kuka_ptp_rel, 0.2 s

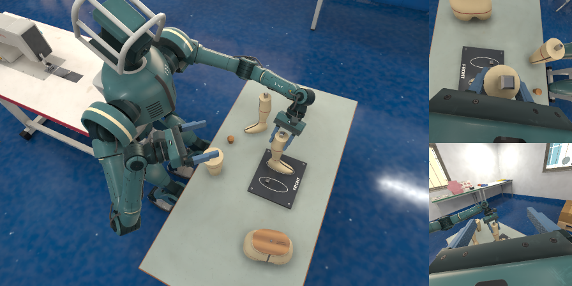R joints 38 40 5 141 -108 71 9, 408 -156 508, 71 70 -7, 71 -70 10, 110. L joints 67 23 -50 59 -87 94 -68, 566 102 214, -16 -59 -79, -98 16 8, 52. Torso joints 254. Base. Camera 662 -525 1175, -29 46 -84, 89 45 -6

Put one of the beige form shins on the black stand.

L: PTP_REL {A1 -0.01, A2 0.01, A3 -0.01, A4 0.03, A5 -0.02, A6 0.00, A7 0.06}
L: GRIP(71.0)
